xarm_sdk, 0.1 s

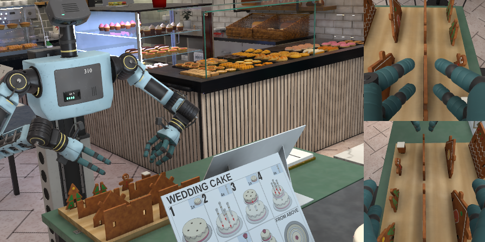R 451 -139 180, 0 76 -64, 100 0 0, 112, tips 19 -66 131, 19 66 131, -19 66 131, -19 -66 131. L 452 91 129, -1 -77 -64, -100 0 0, 23, tips 19 20 131, 19 -19 131, -19 -19 131, -19 19 131. Base. Camera 1824 -824 736, -76 59 -28, 62 78 -5
right.set_servo_cartesian([451.2, -139.2, 179.5, -179.7, -49.9, 89.8])
right.set_gripper_position(850)
right.move_thumb(18.6, -65.9, 131.1)
right.move_index(18.6, 65.8, 131.2)
right.move_middle(-18.6, 65.8, 131.2)
right.move_ring(-18.6, -65.9, 131.1)
left.set_servo_cartesian([452.5, 90.8, 128.8, 179.6, -50.0, -90.0])
left.set_gripper_position(176)
left.move_thumb(18.6, 20.0, 130.8)
left.move_index(18.6, -19.3, 130.7)
left.move_middle(-18.6, -19.3, 130.7)
left.move_ring(-18.6, 19.3, 130.7)
base.move(0.0, 0.0, 0.0)

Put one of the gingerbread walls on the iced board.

right.set_servo_cartesian([451.5, -141.0, 179.1, -179.7, -50.0, 89.7])
right.move_thumb(18.6, -65.8, 131.2)
right.move_index(18.6, 65.7, 131.2)
right.move_middle(-18.6, 65.7, 131.2)
right.move_ring(-18.6, -65.7, 131.2)
left.set_servo_cartesian([452.0, 89.4, 123.1, 179.7, -49.9, -90.0])
left.set_gripper_position(180)
left.move_thumb(18.6, 20.2, 130.9)
left.move_index(18.6, -19.7, 130.8)
left.move_middle(-18.6, -19.6, 130.8)
left.move_ring(-18.6, 19.7, 130.8)
